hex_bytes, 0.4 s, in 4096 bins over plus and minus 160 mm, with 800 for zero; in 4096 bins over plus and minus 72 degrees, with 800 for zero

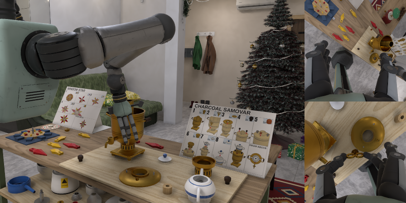R -104 349 1097, 19 98 4, 29 -1 -96, 41, tips 0 -31 145, 23 78 145, 0 28 146, -23 81 144. L -561 7 1260, 29 90 32, 95 -30 -1, 126, tips 0 76 145, 23 -74 147, 0 -74 147, -23 -74 147. Base. Camera 536, 0 19 98, 100 -1 0

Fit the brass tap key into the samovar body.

63F3F96D889380C506CB28008008008008008008008008008008008008047FC802800800800000800800800800800800800800800800800800800800800
